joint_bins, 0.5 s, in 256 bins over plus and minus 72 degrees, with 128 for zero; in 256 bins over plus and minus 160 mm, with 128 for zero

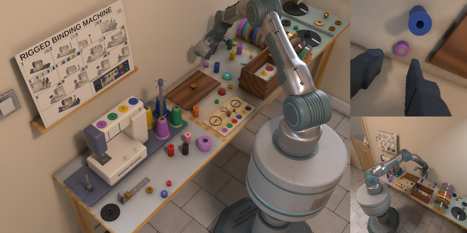R joints 12 60 72 18 39 -52, 747 -105 80, 21 16 -96, -45 89 5, 37. Torso joints 188. Base. Camera -504 868 1341, 57 -36 -74, -53 -85 0

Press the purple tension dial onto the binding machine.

127 133 125 128 126 128 104 128 128 128 128
